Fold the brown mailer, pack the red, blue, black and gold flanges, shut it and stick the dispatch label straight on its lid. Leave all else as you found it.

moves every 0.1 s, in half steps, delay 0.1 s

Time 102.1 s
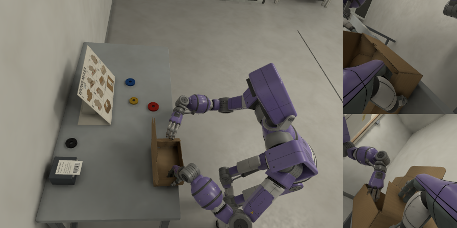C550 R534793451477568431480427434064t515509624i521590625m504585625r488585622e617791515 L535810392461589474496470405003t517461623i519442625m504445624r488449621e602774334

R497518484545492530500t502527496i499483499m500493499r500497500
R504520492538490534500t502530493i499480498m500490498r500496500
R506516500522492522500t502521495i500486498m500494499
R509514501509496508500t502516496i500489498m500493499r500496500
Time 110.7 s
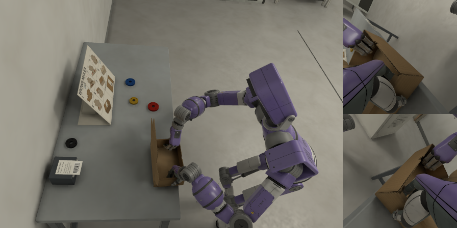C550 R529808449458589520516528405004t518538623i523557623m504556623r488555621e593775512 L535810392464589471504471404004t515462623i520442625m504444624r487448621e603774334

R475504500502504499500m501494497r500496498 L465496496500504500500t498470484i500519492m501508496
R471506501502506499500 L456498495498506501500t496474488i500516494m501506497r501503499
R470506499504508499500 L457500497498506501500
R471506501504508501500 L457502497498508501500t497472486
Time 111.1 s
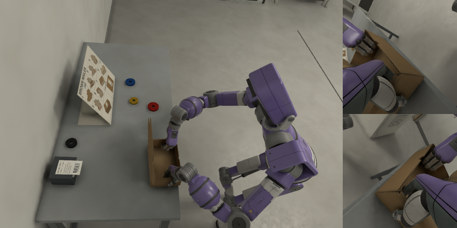C550 R525808449459589520515528405004t518538623i523558623m504556623r488554620e590774510 L530809391463589472503471404004t516462623i521442626m505444624r488448621e600773336

R473508500503506501500 L459502496500508500500t497473487
R482512502 L474506498
R492516502504502499500 L491508499t497478491i500513495m500505498r500502499
L500502500t499492497i500504498m500502499r500501500
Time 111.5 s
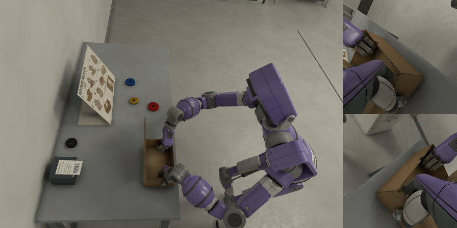C550 R520808448459589521511528405004t518538623i523558623m504556623r488554620e588773507 L522809390462589474498471404004t515462624i521442626m505444624r488448621e595772339

L500496500502498499500t500501500i500499500m500499500r500499500
L499484496518494498500i499499500m500498500r500498500
Rt501536480 L498470494537488499500m500499500r500499500
L496454493541490497500t499500500i500499500m500499500r500499500
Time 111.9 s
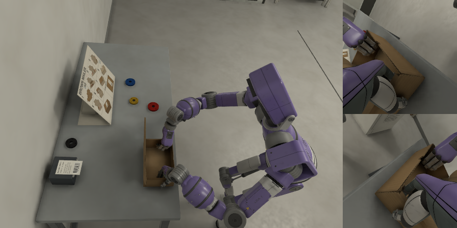C550 R519808448459589522510528405004t518538623i523557623m504556623r488554620e587773507 L522808390463590478500476403008t516464624i521440626m505442625r488446622e596772338

L496440495533494492500t500502500i500497500m500498500r500498499
L496420499517498482500t499510500i500491500m500490500r500492499
L494406508510500474500t499505500i500497500m500496500
L487428544517500476500t499509499i500495499m500493500r500489500
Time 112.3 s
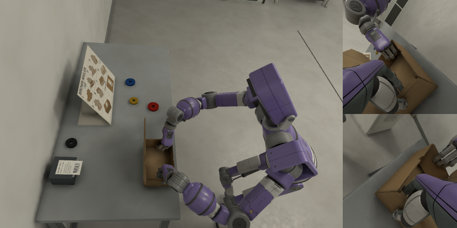C550 R520808448459589522510528405004t518538623i523557623m504556623r488554620e587773507 L522798390467594497505498400014t516466624i521436626m505439625r488443622e597770336

L476458581527500481500t500508500i500494499m500492500r500489500
L470484602534500487500m500493500r500492500
L468496609537500490500i500497500
Rt500535480 L468502611537500490500
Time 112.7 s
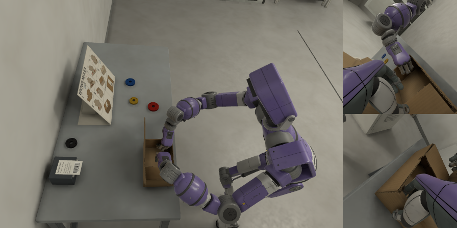C550 R519808448459589522510528405004t518538623i523557623m504556623r488554620e587773507 L519785405483597515505516401035t515478624i521428625m505428625r488428621e587766346

L467506607535498491500
L465514601525498494500
L462524592516500497500
L466528570508500499500
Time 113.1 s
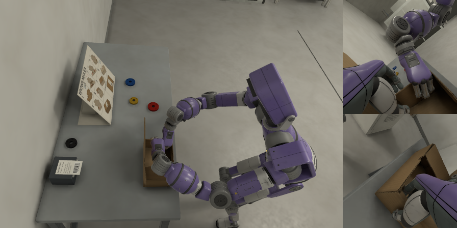C550 R520808448459589522510528405004t518538623i523557623m504556623r488554620e587773507 L512786428490592538507538408037t515479624i521428625m505427625r487427621e582768363

L472530551
L482532529
L490530514
L495522504
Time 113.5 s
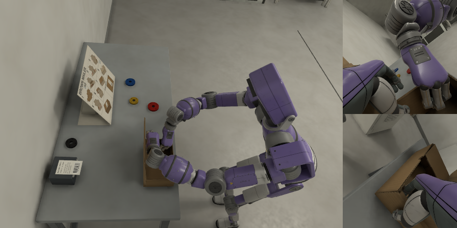C550 R520808448459589522510528405004t518538623i523557623m504556623r488554620e587773507 L507792440490591541507542410037t515479624i521428625m505427625r487427621e578765375

hold
hold
hold
Rt497529485i497487494m500496498 L495508497500498500500
Rt495522490i497491497m500498500r500501501 L492516494500496500500
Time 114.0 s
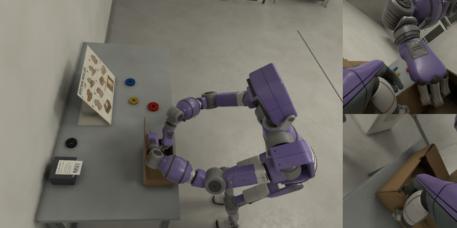C550 R520808448459589522510528405004t518538623i523557623m504556623r488554620e587773507 L506794441490591541507542409037t515479624i521428625m505427625r487427621e578765376

Rt494517493i498494498m500499500 L494520495500496500500
R499514503t495513495i499495499m500500501r500502501 L497520499
Rt496510496i500497499 L497520499m499500500
Rt496509497i500497500m500501501 L498526501
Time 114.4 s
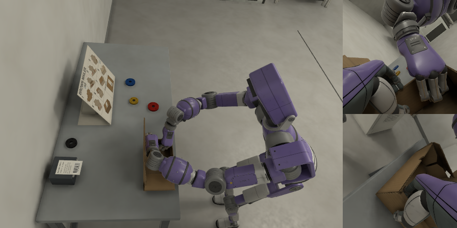C550 R520809448459589522510528405005t515537623i521558623m504557623r488555621e588773507 L506797440489590541509542410037t515479624i521427625m505427625r487427621e579766376

Rt497508498i500498500 L498528501
Rt498507498 L497532499m500503501
Rt500507498 L497534499
Rt500506498 L497536499i500504501
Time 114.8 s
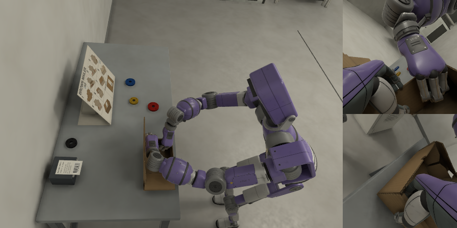C550 R520809449459589523510529405007t512536624i521559624m504558624r488556621e588773507 L505797440488589543508544411039t515479624i521425625m504425625r487427621e579767376

Rt501506498i500498499 L498536501m499506500
L497538499i500506500
Rm500501500 Lm499508499
Ri500499500 Li500508499m500509499
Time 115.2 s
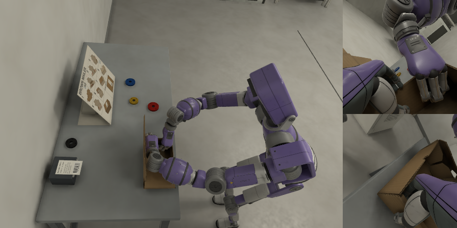C550 R520809449459589523510529405008t513535624i521559624m504558624r488556621e588773507 L505797440488589544508546411041t515479624i521424626m504423626r487427621e579767376

Li500512499m501500500
Rt500505499 L500530500i500515499m501497500
Rt500502500i500499500 L500516500i499516498
Rt500499500i500500499 L500498500i499517498m500498500
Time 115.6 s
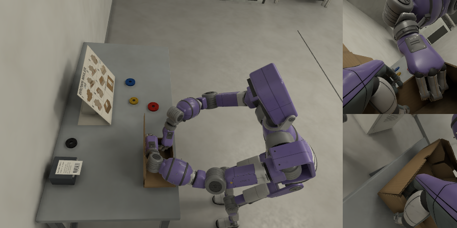C550 R520809449460589522510529405009t513535624i521560624m504559624r488556621e588774507 L505798440488589545508546411040t515479624i522420626m504429625r487427621e579767376

Rt500498500i500501500m500501500r500502500 L500478500i499516497
Rt500497500i500502500m500502500r500503500 L501460496i500511498
R496496499500498500500t500497500i500503500m500503500r500503500 L513450460i500498500e504498453
R495490497496498501500 L525456421t500502500i500489502m500497500r500497500e517510421
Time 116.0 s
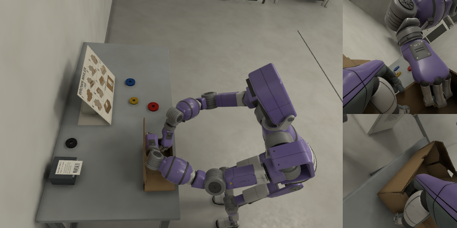C550 R519810449460589523510529405012t513533624i521561624m504560624r488557621e588774506 L505793440489590541509542410032t515479624i521437624m504428625r487427621e578766375

R495480497479504498500t501494500i500506500m500506500r500508500 L531464394496500501500i500488502
R499470503463510495500t501496500i500505501r500508500 L532470389488500502500
R499456509462508493500t501492501i500508502m500508501r500511500 L531476392474502504500
R499442509469504489500t501496501i500504501m500504501r500505500 L530484390463502508500
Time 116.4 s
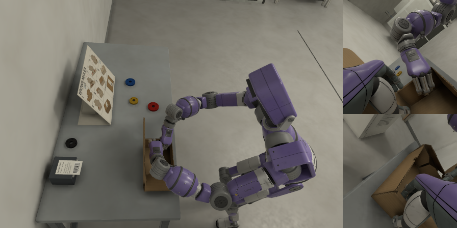C550 R519807448461591514509519402021t513529624i521565624m504564624r488563621e589774508 L510785423487591539509540409040t515481624i521426626m504425625r487424621e583768357

R497424511483502478500t501492501i500508501m500508501r500508500 L525488393459502509500
R497416518495502470500t501494500i500504500 L523490402458500507500
R500444515502500479500i500503500 L517494423466500507500
L513496441474500504500
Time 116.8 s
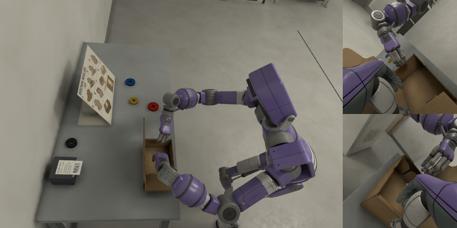C550 R519791450475597498507500400039t515521625i521575626m504574626r488574621e585768509 L517782397481598510507511401041t515481624i521425626m504425625r487424621e587763343

R501498502 L508498466486500502500
hold
hold
L500500500
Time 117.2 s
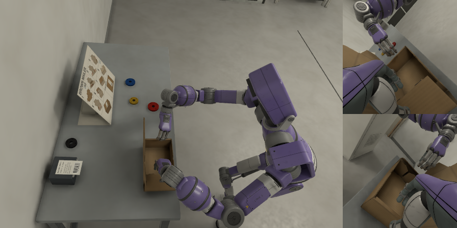C550 R519788451479598499507500400041t515519624i521575625m504575626r488575621e584766509 L518781388479598498507500400041t515481624i521425626m504425625r487424621e589761338

L500500500
hold
hold
L500498500
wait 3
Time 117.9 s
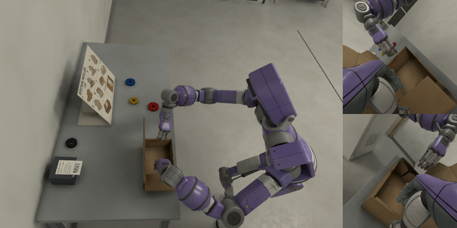C550 R519788451479598499507500400041t515519624i521575625m504575626r488575621e584766509 L518781388479598498507500400041t515481624i521425626m504425625r487424621e589761338

R479512513500498500500 L508504481518498505500t500501500i500499500m500499500r500499500
R461524523 L514508458539496511500
R469532516500498500500 L517510440554494517500
R489532506 L519510440559494519500
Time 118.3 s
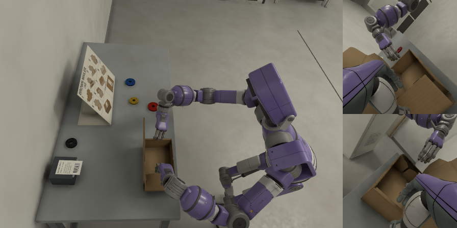C550 R515791454479598498508500400042t515519624i521575625m504575626r488575621e583766508 L520782385475596511508514401042t515482624i521424626m504424625r487423621e595765334

R499524503 L519514440562494518500
L516520445562494518500
R499510503 L511538461549494516500
Ri501500500 L508556481533494511500
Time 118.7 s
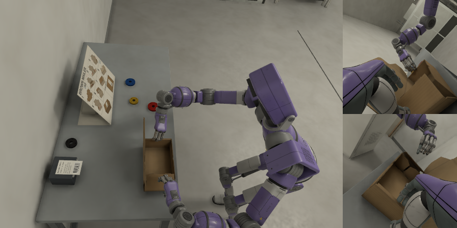C550 R514794454478598498508500400042t515519624i520575625m504575626r488575621e583766507 L523783374462578549507555417043t515482624i521424626m504424625r487423621e610777330

L505562503518498505500
L499556517m500501500r500501500
L497534530
Ri501498501 L495514537497500499500t500499500i500501500m499500500e501506508
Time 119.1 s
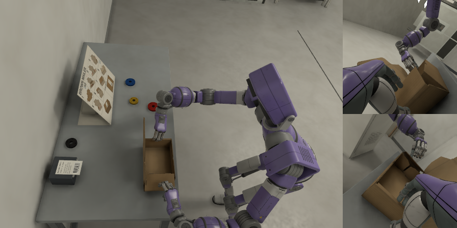C550 R513795454478598498508499400042t515519624i521576625m504575626r488575621e583766507 L524795373457568560506568427043t515482624i521424626m504424625r487423621e614785335

L496504541496500499500m500501500
Ri500499500 L498502540m500501500r500501500
L498504540
L496504541497500499500i500501500
